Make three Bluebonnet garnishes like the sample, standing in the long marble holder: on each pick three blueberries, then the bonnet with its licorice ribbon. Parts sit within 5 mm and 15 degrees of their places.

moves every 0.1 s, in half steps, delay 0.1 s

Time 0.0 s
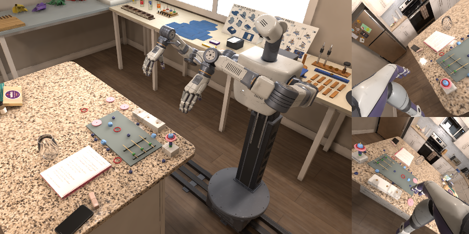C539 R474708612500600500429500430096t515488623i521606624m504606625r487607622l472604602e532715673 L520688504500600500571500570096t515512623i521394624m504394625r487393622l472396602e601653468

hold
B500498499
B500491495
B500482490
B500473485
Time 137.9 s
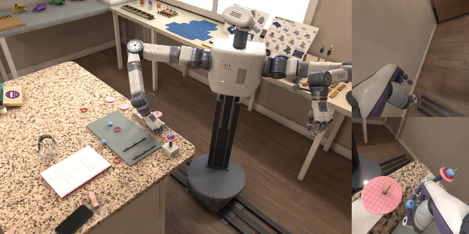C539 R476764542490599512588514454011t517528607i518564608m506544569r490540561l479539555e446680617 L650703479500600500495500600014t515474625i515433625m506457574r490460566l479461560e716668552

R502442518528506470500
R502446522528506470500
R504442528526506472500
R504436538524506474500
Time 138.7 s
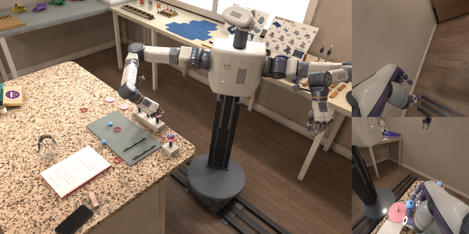C539 R479739555524589539586499450011t517528607i518564608m506544567r490541559l478540554e447690626 L650703479500600500495500600014t515474625i515433625m506457574r490460566l479461560e716668552

R504488528
R504496512
hold
R500500500502500500500
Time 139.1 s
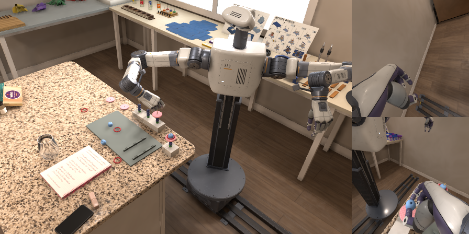C539 R479735561524589540586500449011t517528607i518564608m506544567r490541559l478540554e450701632 L650703479500600500495500600014t515474625i515433625m506457574r490460566l479461560e716668552

hold
R500502500
R500512502500500504500
R500522502500500506500
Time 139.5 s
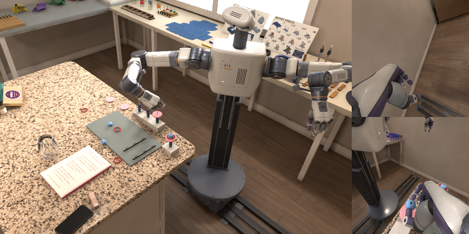C539 R479735561524588541586500449011t517528607i518564608m506544567r490541559l478540554e450701632 L650703479500600500495500600014t515474625i515433625m506457574r490460566l479461560e716668552

R500528502
R500530500
R500532500
R500534500
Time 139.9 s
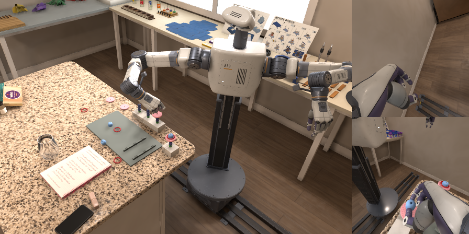C539 R479740562521589541586502450011t517528607i518564608m506544567r490541559l478540554e450702632 L650703479500600500495500600014t515474625i515433625m506457574r490460566l479461560e716668552

R500534500
R500530500t501502499i500497499m500500499l500500499
R500520500t500501500i500499500m500500499l500500499
Rt500499500i500501500m500500501l500500501
